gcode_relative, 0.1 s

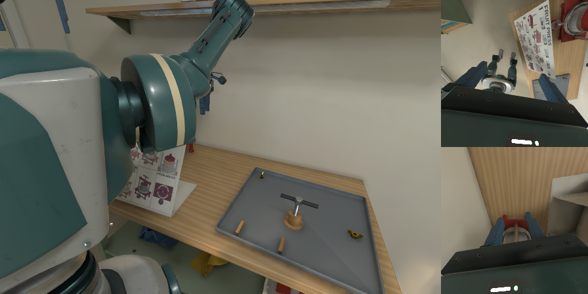R 425 -549 268, 0 0 -100, -62 79 0, 45. L 411 -66 553, 0 0 -100, 0 -100 0, 110. Base. Camera -303 -94 522, 71 -53 -45, -59 -81 2

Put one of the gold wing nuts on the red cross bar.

T1 G91 G1 X-25.2 Y-5.5 Z-6.7 A-0.1 B0.1 C6.4 S43.9
